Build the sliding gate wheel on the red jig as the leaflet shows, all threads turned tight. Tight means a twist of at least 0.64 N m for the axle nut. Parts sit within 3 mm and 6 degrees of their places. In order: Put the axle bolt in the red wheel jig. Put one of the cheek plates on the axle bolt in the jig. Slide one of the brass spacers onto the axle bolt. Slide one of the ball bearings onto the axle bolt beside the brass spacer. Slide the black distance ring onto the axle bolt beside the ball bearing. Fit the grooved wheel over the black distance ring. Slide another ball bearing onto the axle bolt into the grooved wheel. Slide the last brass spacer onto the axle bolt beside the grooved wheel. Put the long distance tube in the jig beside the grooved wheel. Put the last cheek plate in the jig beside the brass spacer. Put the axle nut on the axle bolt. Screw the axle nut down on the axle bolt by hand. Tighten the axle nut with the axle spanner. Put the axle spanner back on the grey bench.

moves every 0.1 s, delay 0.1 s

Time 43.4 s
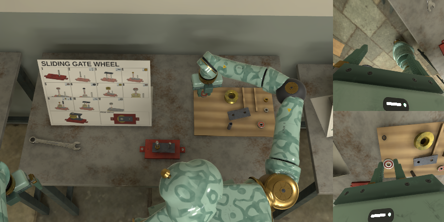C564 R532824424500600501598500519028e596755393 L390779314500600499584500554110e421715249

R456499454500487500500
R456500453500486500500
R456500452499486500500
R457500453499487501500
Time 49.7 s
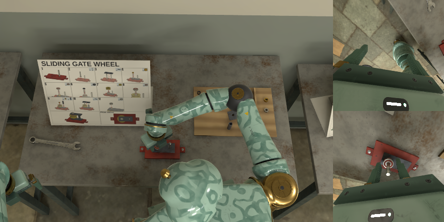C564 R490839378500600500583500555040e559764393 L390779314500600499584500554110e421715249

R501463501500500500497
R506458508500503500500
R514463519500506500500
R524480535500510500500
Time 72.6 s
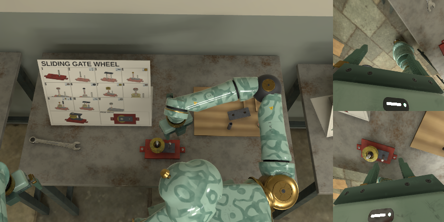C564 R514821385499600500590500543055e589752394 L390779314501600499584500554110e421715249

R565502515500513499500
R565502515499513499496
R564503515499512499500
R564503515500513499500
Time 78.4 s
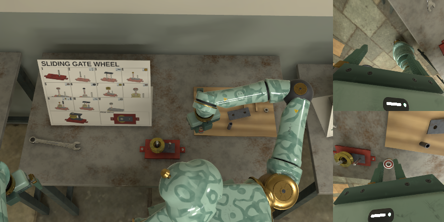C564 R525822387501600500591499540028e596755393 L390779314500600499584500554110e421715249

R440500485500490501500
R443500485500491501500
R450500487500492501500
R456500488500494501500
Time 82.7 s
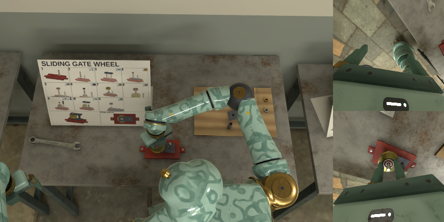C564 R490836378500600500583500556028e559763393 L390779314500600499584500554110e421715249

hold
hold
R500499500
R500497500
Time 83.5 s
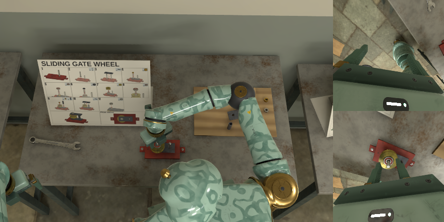C564 R490829378500600500583500556040e560758392 L390779314500600499584500554110e421715249

R527472512500506500500
R545484521500509500497
R555493526500512500500
R559499527500513500500
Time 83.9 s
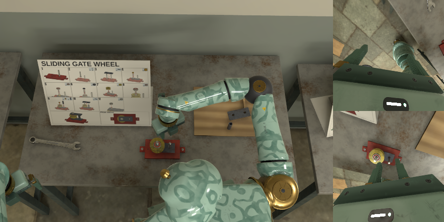C564 R506821387499600500590500544037e578753394 L390779314501600499584500554110e421715249

R559502528500514499500
R559502528500515499500
R560502528500516499500
R559503527500517500497
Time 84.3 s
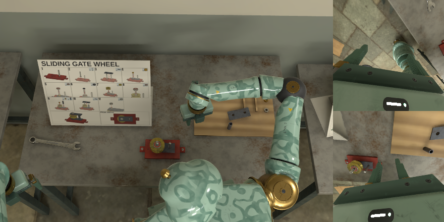C564 R528821397499600500596500527037e597754392 L390779314501600499584500554110e421715249

R559503527500517499500
R559502528500517499500
R559502528500517499500
R560502528500516499500
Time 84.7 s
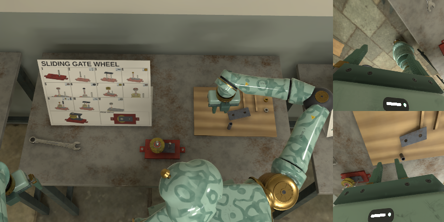C564 R557822411499600500600501498034e623757382 L390779314501600499584500554110e421715249

R560502528500516499500
R560502528500516499500
R560503528500516499500
R560503528500515499500
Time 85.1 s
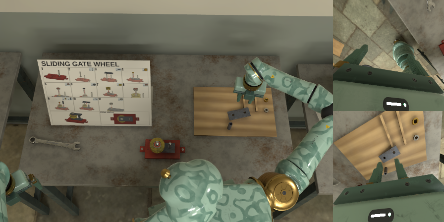C564 R582823423499600500597501475034e635761374 L390779314501600499584500554110e421715249

R559502527501513499500
R553508524501511499500
R538521518500509499500
R523531511500507499500
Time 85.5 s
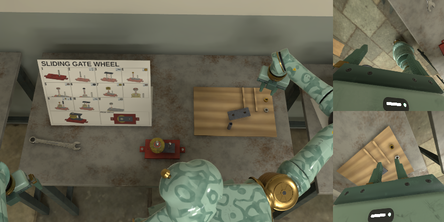C564 R601825433499600500592501460034e639763370 L390778314500600499584500554110e421715249

R510533505501504499500
R504527501
R501518500
R500510500
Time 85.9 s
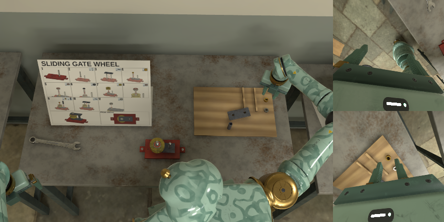C564 R605839435500600500590500456034e638767371 L390779314500600499584500554110e421715249

hold
hold
hold
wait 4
R500505499
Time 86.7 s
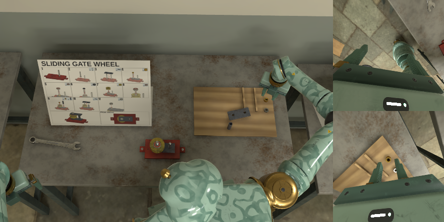C564 R605840435500600500590500456034e638768371 L390779314500600499584500554110e421715249

R500511499
R500515500
R500515501
R500512500
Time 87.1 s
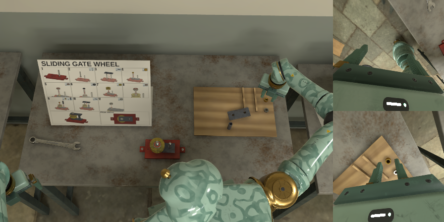C564 R605845435500600500590500456034e637770372 L390779314500600499584500554110e421715249

R499507499
R500503499500500500500
R500500500
hold
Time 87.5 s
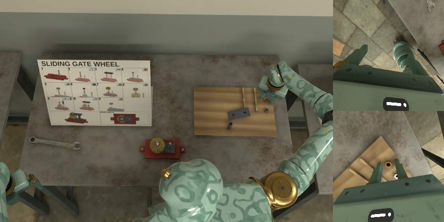C564 R605848435500600500590500456034e637770373 L390779314500600499584500554110e421715249

R500499500500500500466
hold
hold
hold
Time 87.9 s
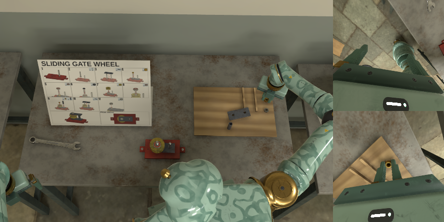C564 R605848435500600500590500456016e637770373 L390779314500600499584500554110e421715249

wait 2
R500494499
R500486499
R500474499
R498464499
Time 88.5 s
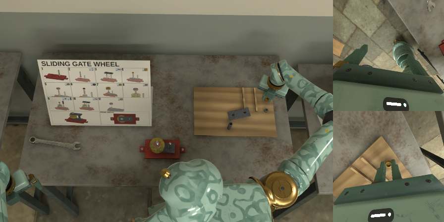C564 R605844435500600500590500456016e638769372 L390779314500600499584500554110e421715249

R492455496500497500500e502483497
R482454491499493500500
R465467483499491500500
R451484476499490500500
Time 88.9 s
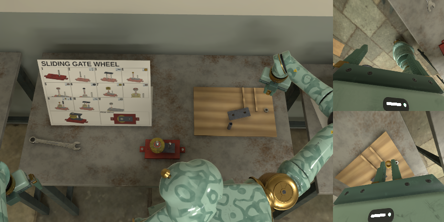C564 R600825432500600501592500462016e638762371 L390778314500600499584500554110e421715249

R444494474500488500500
R442498473500487500500
R442500472499486500500
R442500472499486501500
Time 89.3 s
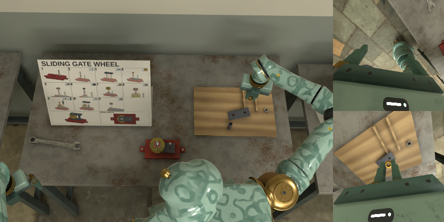C564 R579823422501600501597500476016e634761375 L390779314500600499584500554110e421715249

R442500472500486501500
R441500472500485501500e466491522
R441500471499485501500
R442500471499485501500
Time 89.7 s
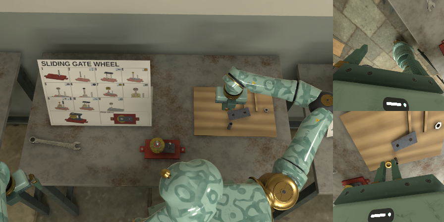C564 R551823409501600501600499500016e617757386 L390779314500600499584500554110e421715249

R443500472500486501500
R442500472500486501500
R441500471499486500500
R441500472499487500500
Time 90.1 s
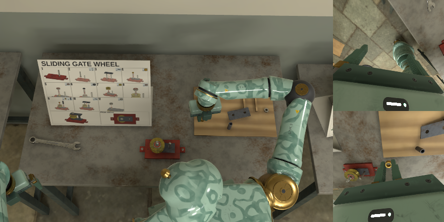C564 R530823398501600501598499519016e602755392 L390778314500600499584500554110e421715249

R443500473500488501500
R445501473500489501500
R451500475500491501500
R456500478500493501500
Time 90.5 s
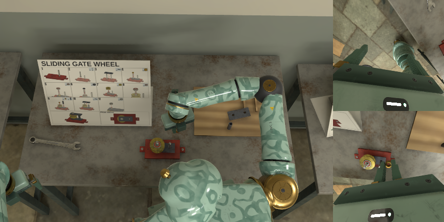C564 R503823385501600500593499537016e571755394 L390779314500600499584500554110e421715249

R466503483500496501500
R475507487
R486508493
R495508497
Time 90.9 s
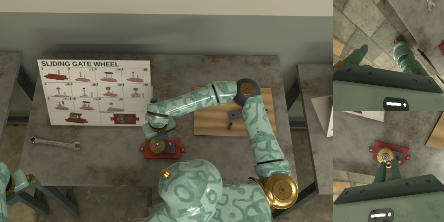C564 R490825379501600500591499542016e560756392 L390779314500600499584500554110e421715249

R499505499
hold
hold
hold
hold
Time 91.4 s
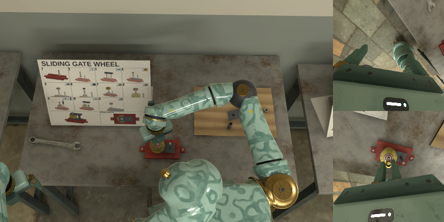C564 R490827378500600500591500542016e560757392 L390779314500600499584500554110e421715249

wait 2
R500500500
R500502500
R501503499
R501503499
R500503500
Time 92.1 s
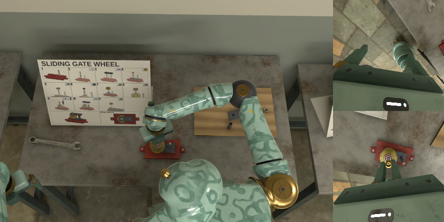C564 R490828378500600500591499542016e560758392 L390779314500600499584500554110e421715249

R500504500
R500504500
R500504500
R500504500
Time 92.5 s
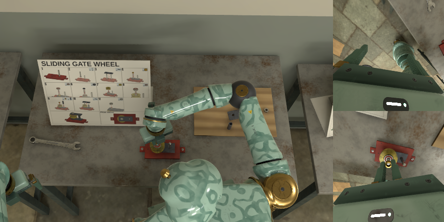C564 R490830378500600500591500542016e560759392 L390779314500600499584500554110e421715249

R501504500
R501504500
R500504499
R500505499
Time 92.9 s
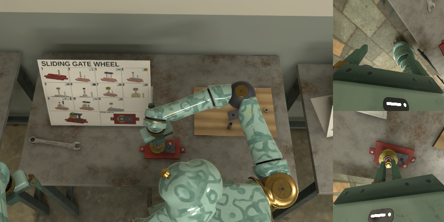C564 R490832378500600500591500542016e559760393 L390779314500600499584500554110e421715249

R500505500
R501504500
R501504500
R500504500
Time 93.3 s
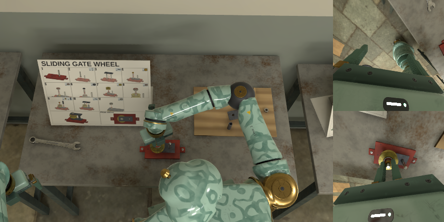C564 R490834378500600500591500542016e559761393 L390779314500600499584500554110e421715249

R500504500
R500503499
hold
hold
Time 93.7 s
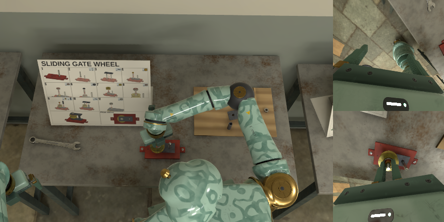C564 R490835378500600501591500542016e559762393 L390779314500600499584500554110e421715249

hold
R501501500500500500512
hold
hold
hold
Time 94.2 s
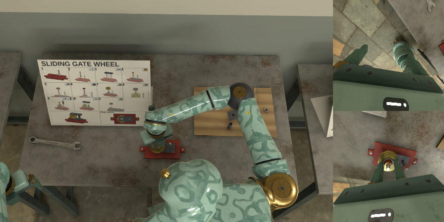C564 R490836378500600500591499542028e559763393 L390779314500600499584500554110e421715249

R500496499
R500490499
R501480500
R501467500
R513466504
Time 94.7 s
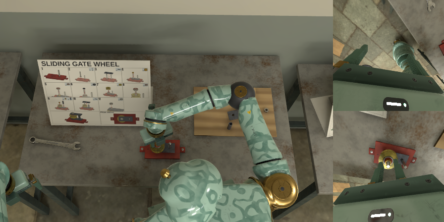C564 R490831378500600501591499542028e560760393 L390779314500600499584500554110e421715249

R535477510499501500500
R553489516499501500503
R560498519500502500500
R561502518500502500500e562502499
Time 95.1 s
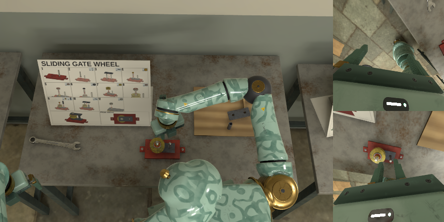C564 R503821383500600500591500541032e574753394 L389779314501600499584500554110e421715249

R561503518500502499500e562506495
R562503518500502499500e561505489
R563504519500503499500e561503483
R562503519
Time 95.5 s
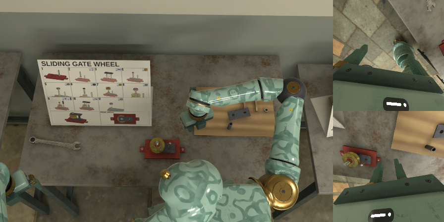C564 R532822392499600501593501538031e608755390 L390779314501600499584500554110e421715249

R561504518499502499500
R556506517
R548511514500502499500
R534517510
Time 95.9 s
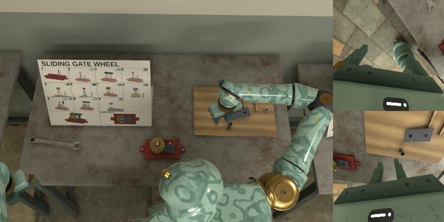C564 R557824400499600500594501535031e628758379 L390779314501600499584500554110e421715249

R518522505
R506522502
R501516501
R501509500
